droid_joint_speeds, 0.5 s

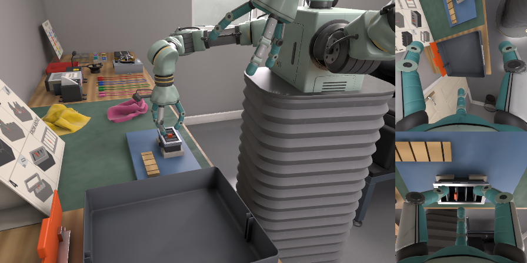R joints 80 21 -87 100 -135 111 -28, 473 -52 98, 0 0 -100, -33 -95 0, 54, tips 0 -36 146, 30 18 147, -30 18 147. L joints 3 122 38 141 -79 79 -114, 307 249 395, 40 -16 -90, -85 -43 -30, 142, tips 0 82 147, 71 -41 147, -71 -41 147. Torso joints 406. Base. Camera 489 844 513, -12 -89 -44, -99 13 1

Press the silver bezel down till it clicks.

[0.03, -0.01, -0.05, 0.05, -0.01, 0.06, 0.04, 0.61, 0.000, 0.000, 0.000, 0.000, 0.000, 0.000, 0.000, 0.000, 0.000, 0.00, 0.00, 0.00, 0.00, 0.00, 0.00, 0.00, 0.00, 0.000, 0.000, 0.000, 0.000, 0.000, 0.000, 0.000, 0.000, 0.000, 0.000, 0.000, 0.000, 0.000]
